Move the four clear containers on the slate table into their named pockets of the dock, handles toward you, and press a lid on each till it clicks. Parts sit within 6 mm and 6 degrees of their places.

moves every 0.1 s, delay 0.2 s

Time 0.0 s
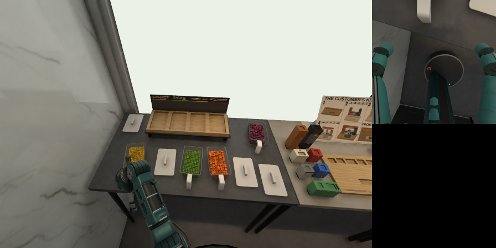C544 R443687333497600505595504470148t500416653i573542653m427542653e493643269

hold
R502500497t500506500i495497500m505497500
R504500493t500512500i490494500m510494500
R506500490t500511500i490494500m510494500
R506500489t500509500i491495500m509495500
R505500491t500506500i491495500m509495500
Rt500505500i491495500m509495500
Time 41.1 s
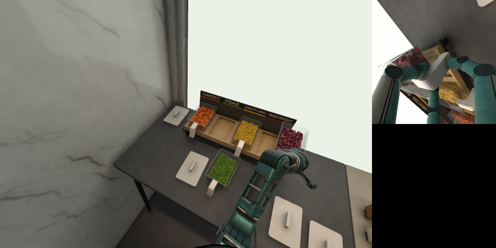C544 R602651349533580550406530513026t500482651i531518651m490506652e533639274

R487509513502497500500i474489490m526489482
R494505505i474489490m526489482
R498501501i474489490m526489482
Ri475490491m526489482
R500498499503500498500i474490490m526490482
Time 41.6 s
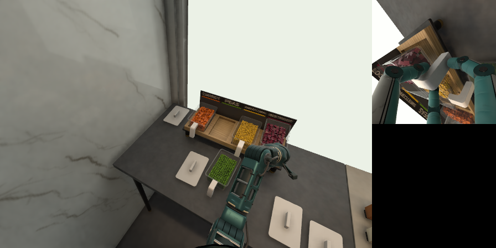C544 R594655358529580552405530508026t500482651i531518651m490506652e529639277

Ri474490490m526490482
Ri474490490m526490482
Ri474490490m527490482
Ri474490490m527490482
R499499500i473490490m527490482
R500502501501501500500i473490490m527490482
R500505502500502501500i473490490m527490482
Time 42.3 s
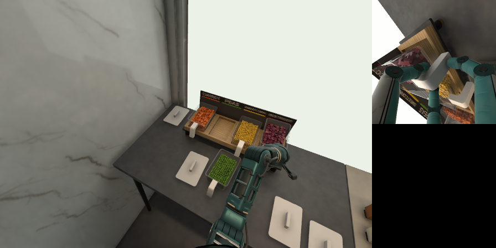C544 R594656358530580553405530508026t500482651i531518651m490506652e529639276

R500506503500502502500i473490490m527490482
R500506502500501501500i473490490m527490482
R500506501500501500500t500511494i474491490m527490481
R500506499t500511495i473490490m527490482
R500506499501500500500i473490490m527490482
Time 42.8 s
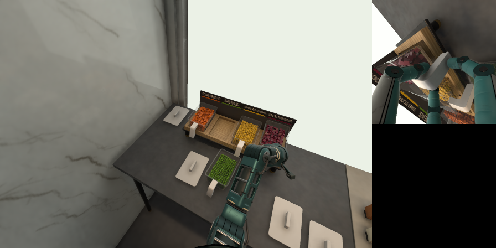C544 R594659359528582550404527510026t500482651i531518651m490506652e530638278

R500507499i473491490m527490481
R500508500500500500500i473490490m527490482
R500507499i473491490m527490481
R499506499i473491490m527491482
R499504499501500499500i473491489m527491481
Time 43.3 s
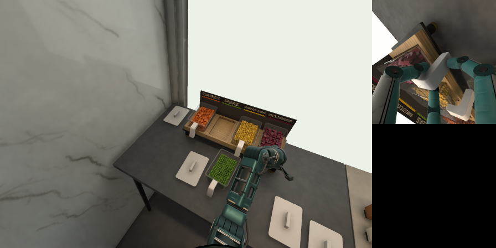C544 R594664360527583548404526509026t500482651i531518651m490506652e530638278

Ri473491490m527491482
Ri474491490m527491482
Rt500515492i478487491
hold
R500501500499500500500t500508497i488493497m512493493
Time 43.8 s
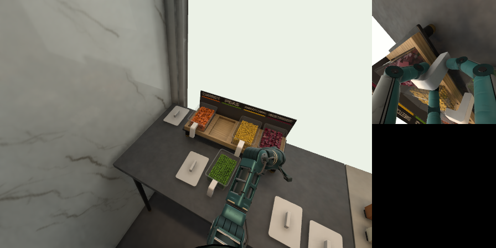C544 R594665360528583548404526509024t500482651i529517651m492505652e530638278

Rt500499501i499500500m499500500
Rt500498500i501500500m499501500
R499501499t500498500i502501500m499501500
R499501499501500500500t500498500i502501500m499501499
Rt500497500i503502500m499501499
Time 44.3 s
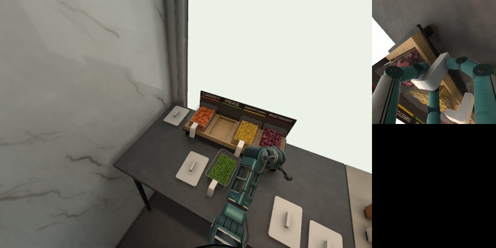C544 R595665360527584547404526509026t500481651i529517651m490506653e530637279

Rt500489501i509505501m489506499
Rt500484501i514508501m476514499
Rt500484501i513507501m474515499
Rt500489501i507504501m484509501
Ri501501501m494503501
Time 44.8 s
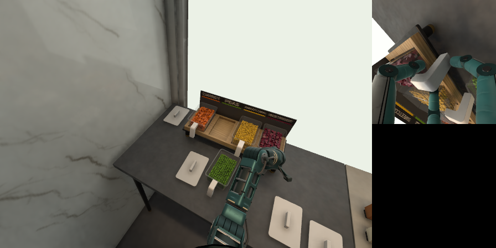C544 R594666360527584547404526509048t500470652i538522652m480512652e530638279

Rt500498500i498499500m500500501
Ri497498500
Ri496498500
Ri496498500
Ri496498500
R499496498i496498500
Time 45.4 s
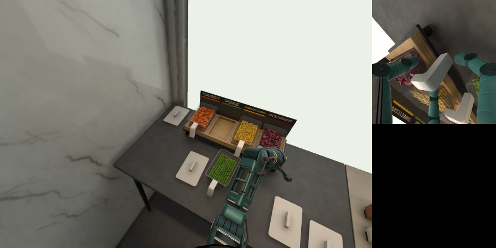C544 R594666360527584547404526509070t500460652i542524653m465520653e530638279

R497489494i496498500
R492481488i496498500
R486473482499501499500
R474475477499502498500t500496500i502501500m497502500
R459483474499504498500
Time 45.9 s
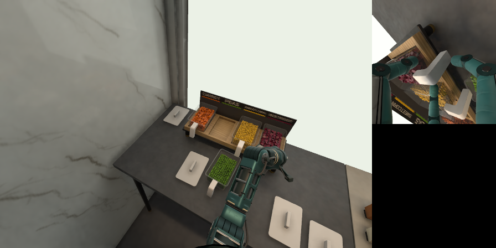C544 R593662357527584547404526509066t500460652i537521653m465520653e529639277

R445495472499506498500
R436504472499507498500
R432512472500506498500
R431516472501504499500
R433519473502501500500
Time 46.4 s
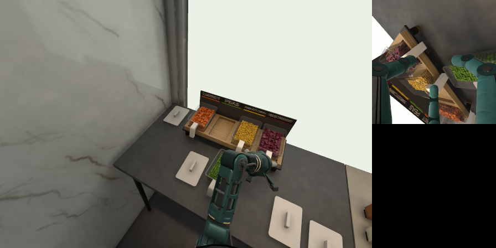C544 R568655343535583544406530518072t500456652i538522652m462522653e514646263

R434522474503498500500
R440525478503496500500
R450526483502495500500
R464525490502495500500
R478523497501496500500
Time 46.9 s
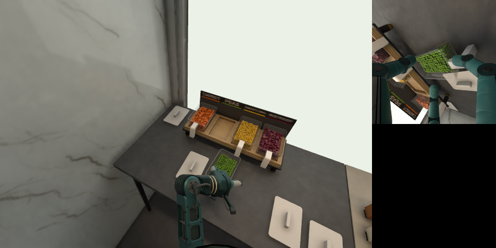C544 R538664331536580548407531519072t500456652i538522652m462522653e508649246

R489517500500497501500
R496508501
hold
hold
R500500500
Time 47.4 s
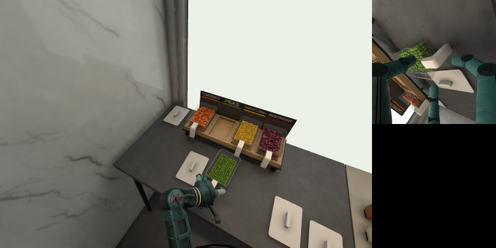C544 R527674328533579551406531514072t500456652i538522652m462522653e509650240

hold
hold
R500501500
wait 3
R501505503
R503510505
R505514507501500499500
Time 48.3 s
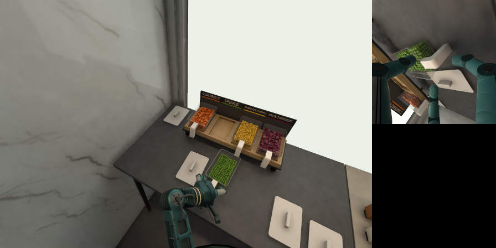C544 R527674328533579551406530514072t500456652i538522652m462522653e509650240

R506516508t500503500i498499500m502499500
R506518509t500505500i496497500m504497500
R505517508
R505515507t500505500i496497500m504497500
R504512505t500505500i496497500m504497500
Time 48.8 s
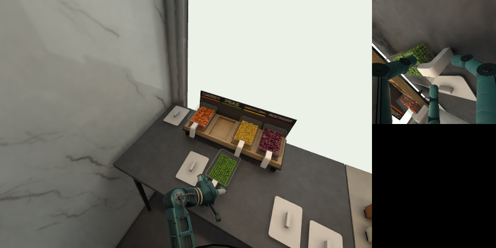C544 R530682333534579552406531514066t500459652i536521653m464521653e508650242

R502507503t500505500i496497500m505497500
Rt500505500i496497500m505497500
Rt500505500i501500500m504497500
Rt500505500m504497500
Rt500505500i501500500m504497500
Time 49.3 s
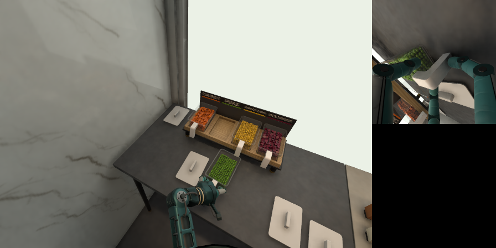C544 R531686334534579552406531514053t500467652i532518653m471517653e508650243

Rt500505500m504497500
Rt500505500m505497500
Rt500505500m505497500
Rt500505500m505497500
Rt500505500m505497500
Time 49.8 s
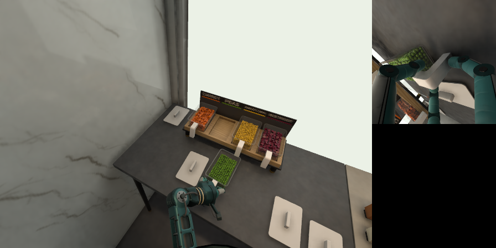C544 R531686334534579552406531514044t500474652i533519653m476514653e508650242

Rt500505500m505497500
Rt500505500m505497500
Rt500499500m505497500
Rm506497500
Rm506496499
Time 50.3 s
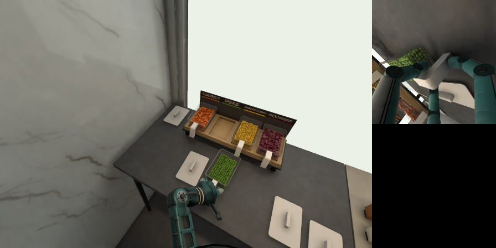C544 R531686334534579552406531514035t500480653i533519653m483510653e508650242

Rm507496499
Rm507496499
Rt500505498i494496498m508496496
Rt500513495i484491495m516491490
Rt500520491i476486490m523487483
Rt500519490i475485489m524486482
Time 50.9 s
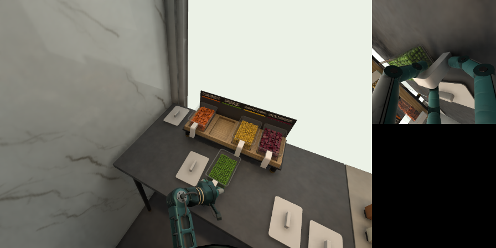C544 R531686334534579552406531514032t500479652i532518652m488507654e508650242

Rt500517491i475485489
hold
Ri475485489
hold
hold
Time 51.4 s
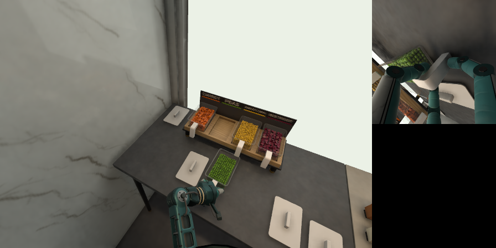C544 R531687334533580551406530514028t500483651i531518652m489506653e508650243

R500497500
hold
R500497500
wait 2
Ri476486490m524487482
R499494499m524487483
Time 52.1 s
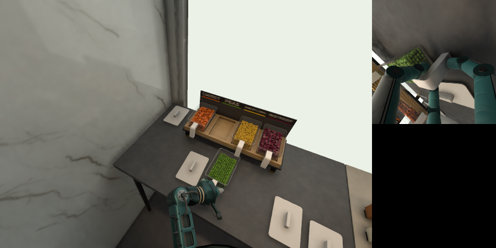C544 R531686334533580550406530514027t500483651i530517651m489506653e508650243

R499488499i477486491m524487483
R499484497m524488482
R497484493m524488482
R495486488502499499500m525487482
R493489483502497499500m525487482
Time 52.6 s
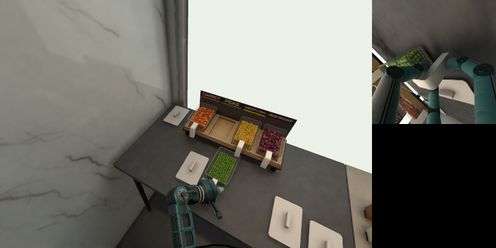C544 R530682333533580550406530513027t500482651i530517651m489507653e508650242

R492490478502496499500m525487482
R493490475503496498500m525487482
R500490474m525487482
R512492474503501498500m525488482
R519493480502503498500m525488482
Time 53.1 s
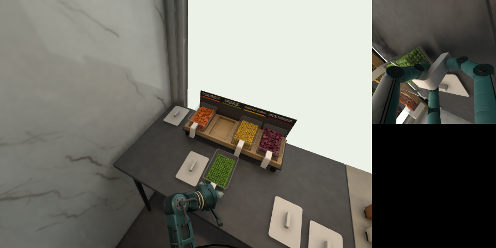C544 R527678325530581551405529509026t500483651i530517651m489506653e510649234

R519495488502504498500m525488482
R513497495502503499500m525488482
R506498499502502499500m525488482
Rm525488482
Ri477487491m525488482
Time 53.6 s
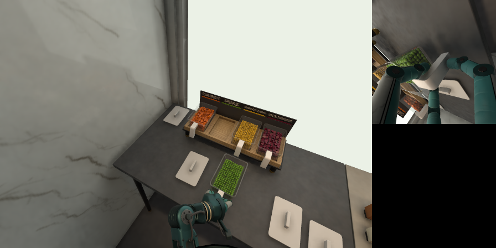C544 R535675317532580551405530513026t500483651i530517651m489506653e511648226

R500498499503500498500m525488482
Rm525488482
Rm525488482
Rm525488482
Rm525488482
